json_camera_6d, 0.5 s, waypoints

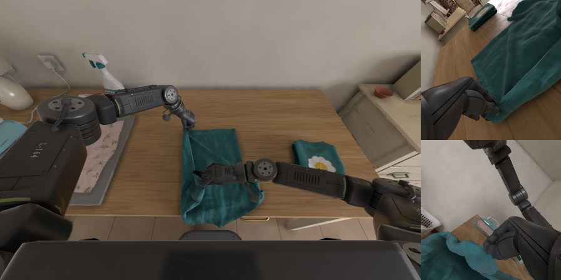R -18 150 524, -61 46 64, -79 -36 -50, 0, tips 12 36 104, 18 44 106, 3 40 106, -11 38 102, -23 40 92. L -112 -51 716, -24 59 77, -97 -6 -25, 0, tips 13 -34 106, 18 -46 107, 5 -46 107, -11 -38 103, -23 -40 92. Base. Head 0 54. Camera 1403, 0 -58 -81
{"right": {"position": [-0.018, 0.150, 0.524], "rotation": [-0.001, 0.811, -0.585, -0.790, -0.359, -0.497], "gripper": 0.000, "thumb": [0.012, 0.036, 0.104], "index": [0.018, 0.044, 0.106], "middle": [0.003, 0.040, 0.106], "ring": [-0.011, 0.038, 0.102], "little": [-0.023, 0.040, 0.092]}, "left": {"position": [-0.112, -0.051, 0.716], "rotation": [0.102, 0.807, -0.582, -0.966, -0.060, -0.252], "gripper": 0.000, "thumb": [0.013, -0.034, 0.106], "index": [0.018, -0.046, 0.107], "middle": [0.005, -0.046, 0.107], "ring": [-0.011, -0.038, 0.103], "little": [-0.023, -0.040, 0.092]}, "base": [0.000, 0.000, 0.000], "head": [-0.002, 0.950]}

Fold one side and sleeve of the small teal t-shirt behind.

{"right": {"position": [0.004, 0.166, 0.546], "rotation": [0.002, 0.815, -0.580, -0.733, -0.393, -0.555], "gripper": 0.000, "thumb": [0.018, 0.070, 0.083], "index": [0.016, 0.022, 0.095], "middle": [0.005, 0.028, 0.099], "ring": [-0.011, 0.039, 0.102], "little": [-0.023, 0.041, 0.092]}, "left": {"position": [-0.093, -0.048, 0.722], "rotation": [0.081, 0.812, -0.578, -0.926, -0.153, -0.345], "gripper": 0.000, "thumb": [0.018, -0.077, 0.081], "index": [0.015, -0.021, 0.094], "middle": [0.004, -0.033, 0.100], "ring": [-0.011, -0.038, 0.102], "little": [-0.024, -0.040, 0.092]}, "base": [0.000, 0.000, 0.000], "head": [-0.002, 0.949]}
